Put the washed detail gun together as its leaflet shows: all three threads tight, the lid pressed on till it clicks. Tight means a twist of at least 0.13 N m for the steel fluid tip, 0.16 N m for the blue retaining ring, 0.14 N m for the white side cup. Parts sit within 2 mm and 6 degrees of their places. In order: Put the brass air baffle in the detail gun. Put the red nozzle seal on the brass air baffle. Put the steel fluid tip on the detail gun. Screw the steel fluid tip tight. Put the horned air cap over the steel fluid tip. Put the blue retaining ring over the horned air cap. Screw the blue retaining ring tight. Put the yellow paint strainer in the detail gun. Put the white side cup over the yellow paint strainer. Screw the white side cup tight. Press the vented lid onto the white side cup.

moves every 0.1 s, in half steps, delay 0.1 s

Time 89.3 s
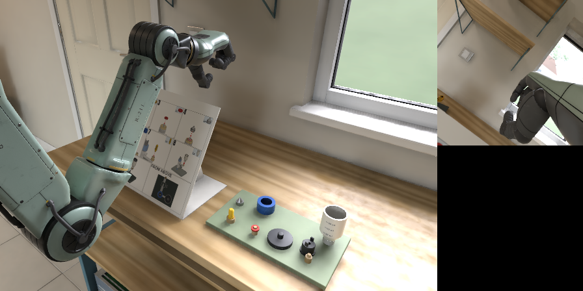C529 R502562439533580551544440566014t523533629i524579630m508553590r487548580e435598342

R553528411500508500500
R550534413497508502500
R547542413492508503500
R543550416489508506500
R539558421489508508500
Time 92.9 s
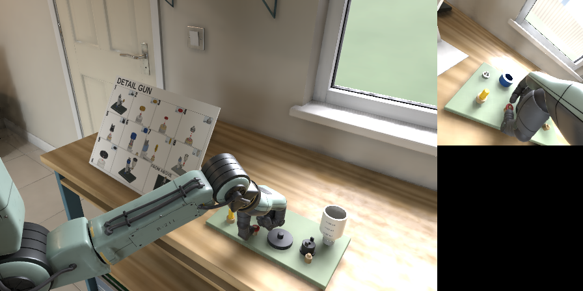C529 R525639387504600503573495568008t523537629i524575631m508553590r487548580e426600327

Rt500501500i501495500
Rt499502500i500498500
Rt500500499i500499499m500500499r500500499
Rt500501498i500497498m500499496r500500496
hold
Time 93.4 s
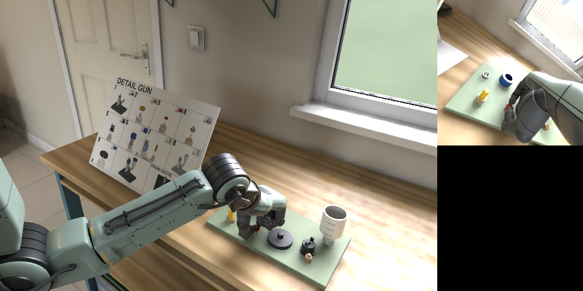C529 R525639387504600503573495568005t522538628i524571630m508552589r487548579e426600327

Rt501503499i501496499m500500496r500500496
Rm500500496r500500497
Rm500500496r500500497
Rm500500496r500500497
Ri500497499m500500496r500501497
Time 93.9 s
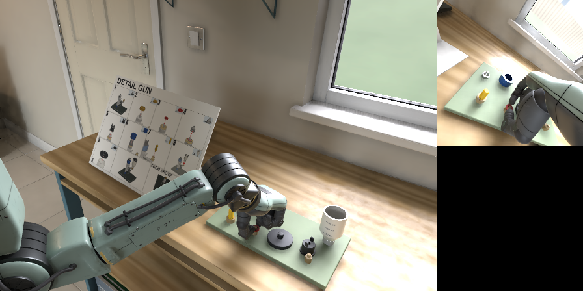C529 R525639387504600503573495568005t523538628i525571630m508552582r487548574e426600327

R500498500
R500482500500500497500m500501498r500501498
R501458504504498495500
R505434516508496491500t500504499i500496498m500501499r500501498
R511418529513496488500
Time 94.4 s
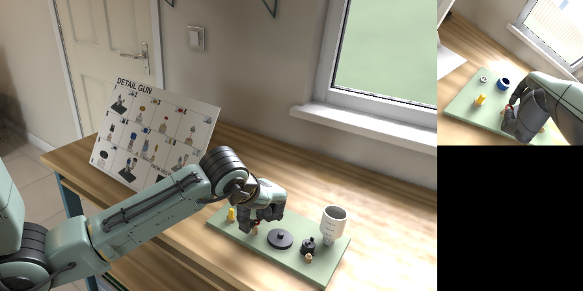C529 R525631389508599507572490569005t523538628i524571631m508553578r487550570e427600327

R516416545516496485500
R521422559515494484500
R521430569515494484500
R520434575516494485500
R517438580516494485500
